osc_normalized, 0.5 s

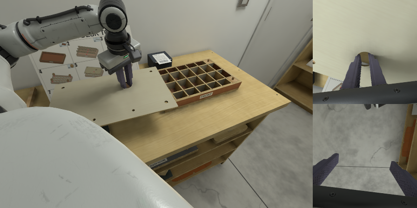R 335 -367 161, 0 0 -100, 53 85 0, 128. L 376 425 128, 12 18 -98, -99 3 -11, 19. Base. Head 41 46. Camera 131 53 466, 52 46 -72, 66 -75 0

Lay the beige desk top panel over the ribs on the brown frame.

[0.000, 0.000, 0.000, 0.000, 0.000, 0.000, -1.00, 0.000, 0.000, 0.000, 0.000, 0.000, 0.000, 0.50, 0.000, 0.000, -0.070, 0.000, 0.000]
